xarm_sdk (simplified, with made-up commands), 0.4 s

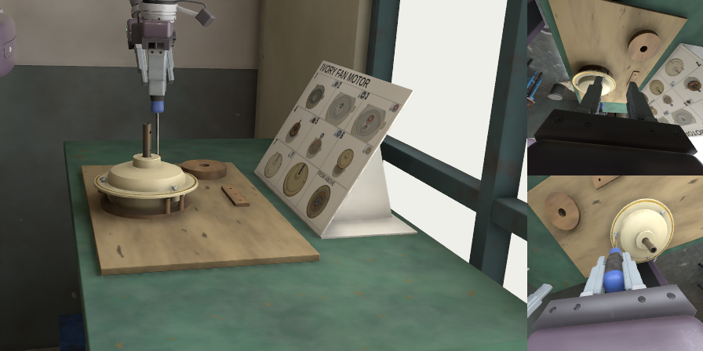R 395 76 1035, 0 1 -100, -22 -98 -1, 27. L 418 233 1029, 8 -44 -89, 100 0 9, 42. Base. Camera 199 -1208 1238, 29 92 -27, 96 -29 6
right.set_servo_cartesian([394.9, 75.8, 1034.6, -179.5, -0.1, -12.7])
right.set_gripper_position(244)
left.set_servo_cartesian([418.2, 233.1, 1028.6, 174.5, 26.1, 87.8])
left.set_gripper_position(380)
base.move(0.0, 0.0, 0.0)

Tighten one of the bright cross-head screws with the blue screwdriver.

right.set_servo_cartesian([394.9, 74.2, 1034.7, -179.5, -0.1, -12.8])
right.set_gripper_position(0)
left.set_servo_cartesian([418.1, 233.1, 1028.7, 174.5, 26.1, 87.8])
